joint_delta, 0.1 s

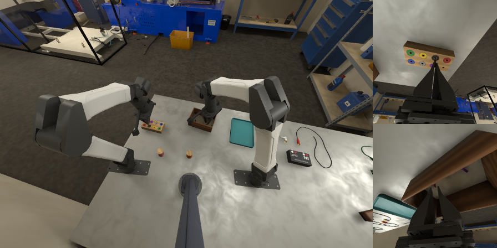R joints 39 28 91 65 104 82, 340 -69 24, 10 -22 -97, 68 72 -10, 14. L joints 11 -13 130 49 90 2, 281 254 57, 25 -5 -97, 16 99 -1, 4. Camera -89 7 633, 55 6 -83, 10 -100 0

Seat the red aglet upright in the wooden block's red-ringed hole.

R510500513487514517500 L500504500500499499496
